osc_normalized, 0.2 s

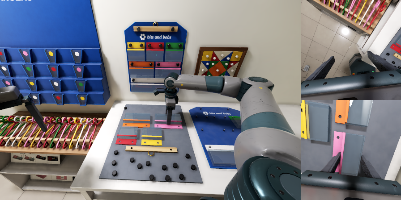R 538 -477 828, 1 0 -100, 79 -61 1, 72. L 608 156 1018, 0 0 -100, 0 -100 0, 128. Base. Head -35 33. Camera 128 -53 1344, 69 -48 -55, -57 -82 0

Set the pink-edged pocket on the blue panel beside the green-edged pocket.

[-0.026, -0.018, 0.115, 0.001, 0.002, -0.035, -0.09, 0.000, 0.000, 0.000, 0.000, 0.000, 0.000, -1.00, 0.000, 0.000, 0.000, 0.000, 0.000]
